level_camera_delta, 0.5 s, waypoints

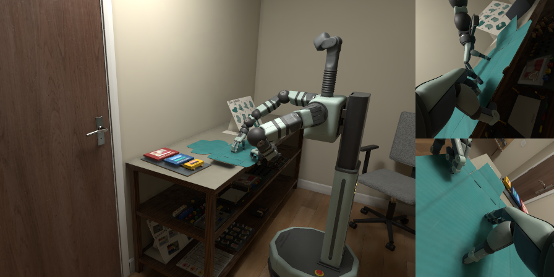R 226 622 1791, -4 100 -1, -68 -3 -73, 81, tips 12 -12 103, 18 88 105, 3 88 104, -10 90 102. L 305 634 1644, -17 91 38, 42 42 -80, 31, tips 13 -9 91, 13 -70 92, 5 -36 63, -8 -34 55. Base. Camera 1413, 1 29 96, 100 -2 0

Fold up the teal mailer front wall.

R506516500501499497500t501503501i500501499m500504502r500500500 L492480504483494491499t500500500i499501500m500500500r500501500 B500500500
